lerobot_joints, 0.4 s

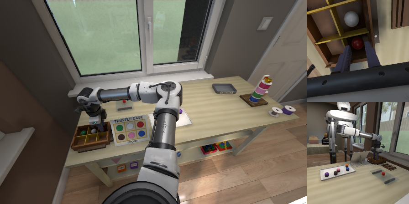R joints 33 97 -98 105 -85 80 -17, 711 156 812, 0 0 -100, 100 -5 0, 30. Torso joints 573. Base. Camera 250 -22 1370, 71 -19 -68, -26 -97 0
{"j1.pos": 33.1, "j2.pos": 97.3, "j3.pos": -98.4, "j4.pos": 104.6, "j5.pos": -85.2, "j6.pos": 80.2, "j7.pos": -16.5, "grip.pos": 27, "t1.pos": 572.7, "forward.pos": 0.0, "left.pos": 0.0, "turn_left.pos": 0.0}

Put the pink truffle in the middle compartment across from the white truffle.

{"j1.pos": 41.7, "j2.pos": 100.8, "j3.pos": -92.9, "j4.pos": 104.9, "j5.pos": -80.1, "j6.pos": 81.1, "j7.pos": -8.5, "grip.pos": 27, "t1.pos": 572.7, "forward.pos": 0.1, "left.pos": 0.1, "turn_left.pos": 0.0}
